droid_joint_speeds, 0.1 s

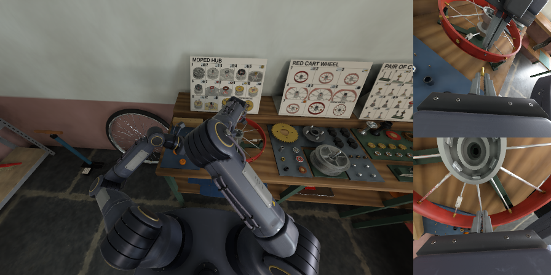R joints -57 73 -73 86 63 82 39, 481 -13 82, -16 26 -95, -86 -50 0, 2. L joints 62 101 99 118 -87 73 2, 434 79 73, 17 -76 -63, -81 -48 35, 8. Torso joints 480. Base. Head 5 52. Camera 48 8 678, 61 5 -79, 9 -100 0

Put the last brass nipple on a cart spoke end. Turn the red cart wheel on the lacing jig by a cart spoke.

[0.00, -0.01, 0.00, 0.00, -0.01, 0.01, 0.01, 1.00, -0.13, -0.15, -0.25, -0.07, -0.03, -0.32, -0.14, 1.00, -0.009, 0.000, 0.000, 0.00, 0.00, 0.00]
